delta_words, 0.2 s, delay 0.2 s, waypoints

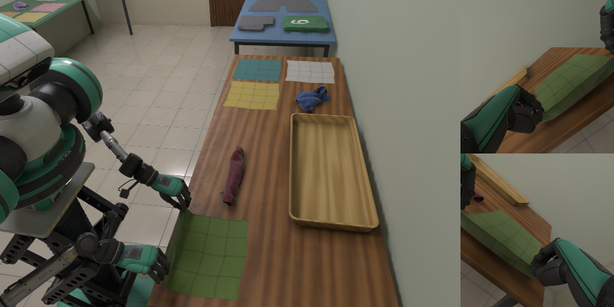R -228 833 451, 30 95 0, 95 -30 -4, 0, tips 16 45 122, 22 56 126, 4 55 124, -12 50 122, -28 53 109. L -194 833 672, 28 96 -7, -93 29 24, 0, tips 16 -47 121, 23 -55 126, 5 -53 124, -12 -49 122, -28 -52 110. Base. Camera 1680, -2 66 75, 100 3 0

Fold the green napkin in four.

R right 31 up 23 near 6 tipright 1t500504498i499492497m500499500r500501500l500502500 L right 29 up 23 near 6 tipnear 1 tipright 2t501485492i498514494m500503498r500500500l500499500 B500500500
